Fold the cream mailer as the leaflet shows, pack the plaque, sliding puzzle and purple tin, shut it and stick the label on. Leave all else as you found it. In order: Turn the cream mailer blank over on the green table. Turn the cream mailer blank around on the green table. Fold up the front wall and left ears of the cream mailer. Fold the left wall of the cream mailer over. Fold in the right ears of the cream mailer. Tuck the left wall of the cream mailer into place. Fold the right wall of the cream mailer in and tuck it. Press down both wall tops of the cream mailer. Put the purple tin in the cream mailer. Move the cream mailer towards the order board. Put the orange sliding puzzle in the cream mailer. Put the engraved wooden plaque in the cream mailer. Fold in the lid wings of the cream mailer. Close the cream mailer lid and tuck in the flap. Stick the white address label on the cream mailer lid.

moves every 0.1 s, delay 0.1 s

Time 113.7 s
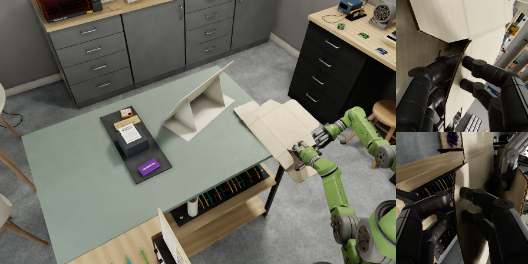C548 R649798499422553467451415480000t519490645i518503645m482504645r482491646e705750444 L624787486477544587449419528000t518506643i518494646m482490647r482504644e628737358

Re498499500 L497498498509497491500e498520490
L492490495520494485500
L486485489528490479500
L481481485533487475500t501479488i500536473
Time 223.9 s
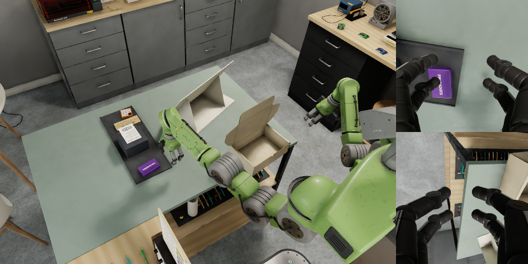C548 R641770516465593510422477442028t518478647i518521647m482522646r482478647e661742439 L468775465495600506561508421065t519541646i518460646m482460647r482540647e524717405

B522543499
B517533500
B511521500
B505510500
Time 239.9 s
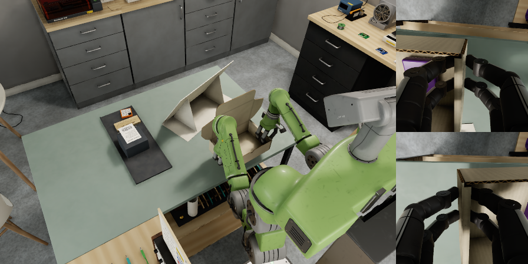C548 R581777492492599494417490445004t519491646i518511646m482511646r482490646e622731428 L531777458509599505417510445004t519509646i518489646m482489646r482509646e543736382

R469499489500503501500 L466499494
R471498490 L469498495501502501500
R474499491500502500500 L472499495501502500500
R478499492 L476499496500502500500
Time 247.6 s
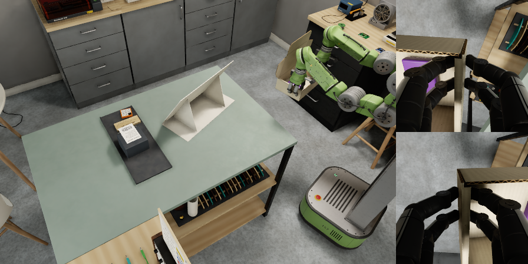C548 R680777624493599492431490428004t519491646i518511646m482510646r482490646e746729582 L638777581507599507431510428004t519509646i518489646m482489646r482509646e682735517

B548483503
B549483503
Rt500512494i500479489r500518491 B551482504
B552482504
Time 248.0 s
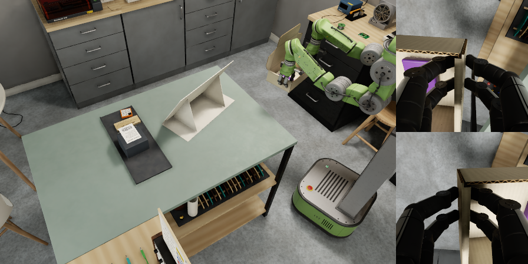C548 R669777643493599492432489428004t519491646i518511646m482510646r482490646e736729600 L627777599507599507432510428004t519509646i518489646m482489646r482509646e673735536

B554481504
B555480504
B556480504
B557480504
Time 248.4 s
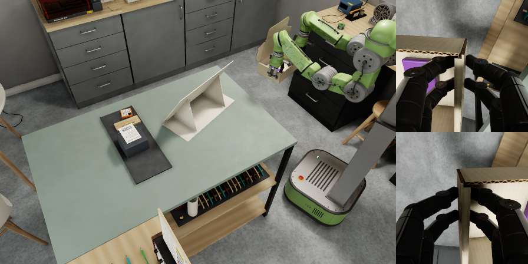C548 R657777663493599492432490427004t519490646i518511646m482510646r482490646e724729621 L615777619507599507433510427004t519509646i518489646m482489646r482509646e662735556

B558479503
B559479504
B560479504
B560479504
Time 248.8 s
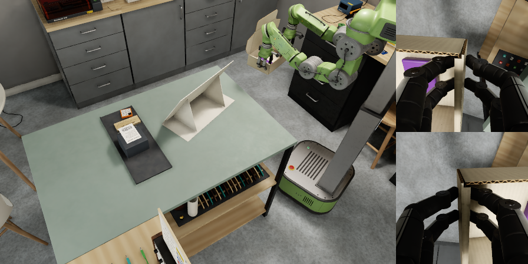C548 R643777686493599492433489426004t519490646i518511646m482510646r482490646e711729644 L603777641507599507433510426004t519509646i518489646m482489646r482509646e650735578

B561478504
B562478504
B563477505
B563477505
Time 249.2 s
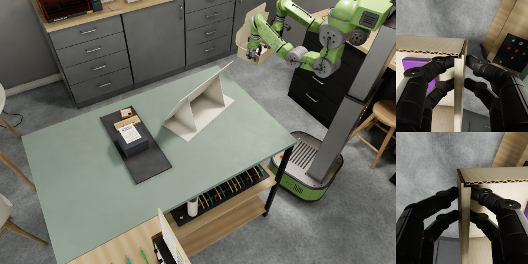C548 R629777709493599492434489425004t519491646i518511646m482510646r482490646e698729668 L589777663507599507434510425004t519509646i518489646m482489646r482509646e637735601

B562478504
B562478504
B563478504
B563478505
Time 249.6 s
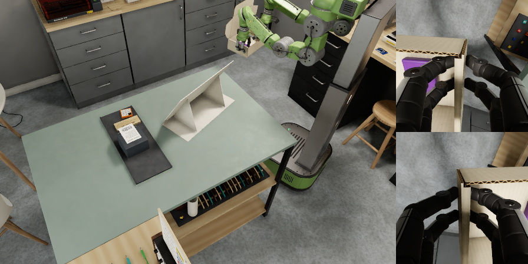C548 R614777732493599492435489425004t519491646i518511646m482510646r482490646e683729692 L574777686507599507435510424004t519509646i518489646m482489646r482509646e623735624

B563478504
B562478504
R501499499 B562478504
B561478504
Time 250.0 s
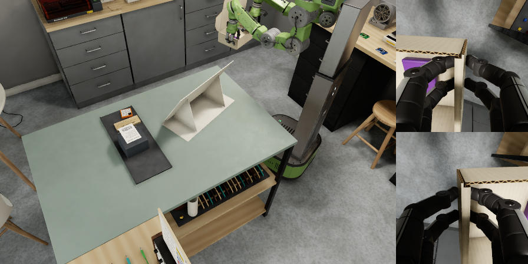C548 R598777755494599492436489424004t519491646i518511646m482510646r482490646e668729716 L560777709507599507436510424004t519509646i518489646m482489646r482509646e609735648

B561478504
B560478504
B560479504
B559479504
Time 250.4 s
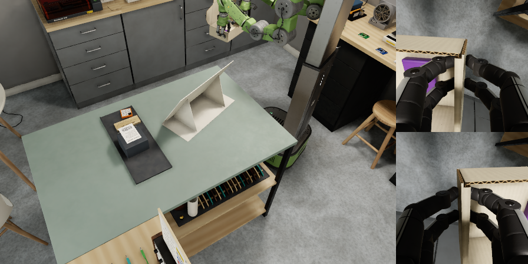C548 R584777777494599492437489423004t519491646i518511646m482510646r482490646e654729739 L545777731507599508437510423004t519509646i518489646m482489646r482509646e596735670

B558479504
B556480504
B555481504
B554481504
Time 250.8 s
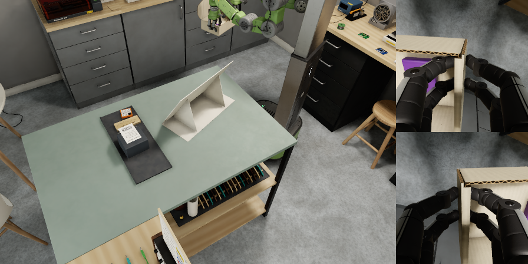C548 R569777798494599491438489422004t519491646i518511646m482510646r482490646e640729761 L531777751507600508438510422004t519509646i518489646m482489646r482509646e582735691

B553481504
B552481504
B550482503
B548483503
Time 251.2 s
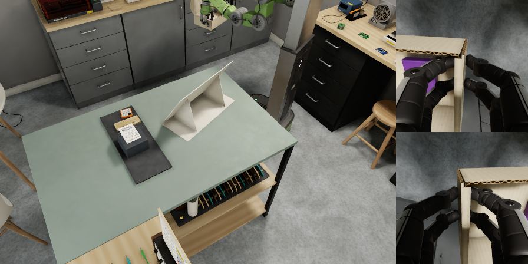C548 R556777817494599492439489422004t519491646i518511646m482510646r482490646e626729781 L518777769506599508439510422004t519509646i518489646m482489646r482509646e570735711

B547483503
B546484503
B543485503
B541485503
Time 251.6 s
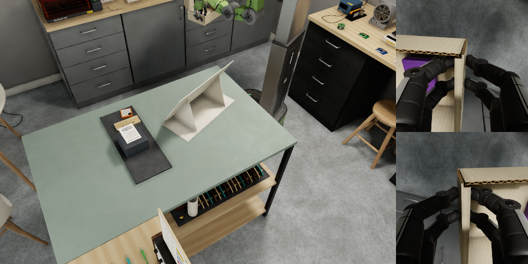C548 R544777834494599491439489421004t519491646i518511646m482510646r482490646e614729799 L507777786506599508439510421004t519509646i518489646m482489646r482509646e558735728

B539485503
B538487503
B536488502
B534488502
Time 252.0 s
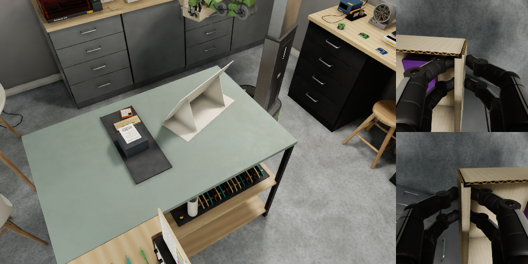C548 R533777848494599491440489421004t519491646i518511646m482510646r482490646e604729813 L497777799506600508440510420004t519509646i518489646m482489646r482509646e549735742

B531488502
B529489502
B527491502
B524492502
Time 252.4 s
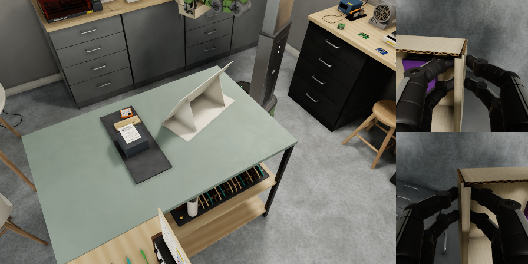C548 R525777859494599491441489420004t519491646i518511646m482510646r482490646e596729825 L489777810506599508441510420004t519509646i518489646m482489646r482509646e541735754

B522492502
B520492501
B518494501
B515495501
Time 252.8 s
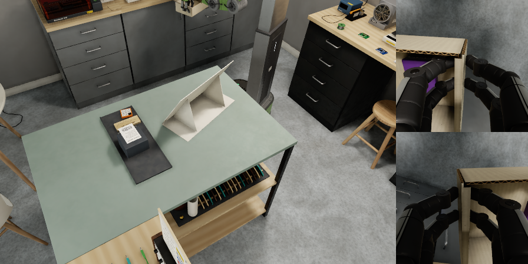C548 R519777866494599491441490420004t519490646i518511646m482510646r482490646e590729833 L483777818506599508441510420004t519509646i518489646m482489646r482509646e535735762

B512496501
B510496501
B508497500
B505498500
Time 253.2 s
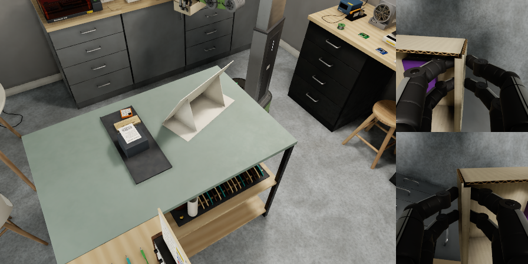C548 R516777870494599491441489420004t519491646i518511646m482510646r482490646e587729838 L480777822506599508441510420004t519509646i518489646m482489646r482509646e532735766

hold
B502500501
B504501503
B507502506
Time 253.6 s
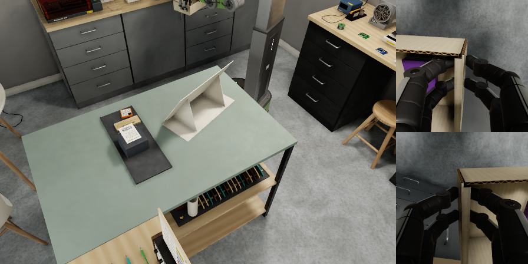C548 R515777871494599491441489420004t519490646i518511646m482510646r482490646e586729839 L479777822506600508441510420004t519509646i518489646m482489646r482509646e531735767

B511503510
B515503513
B519504516
B522505518
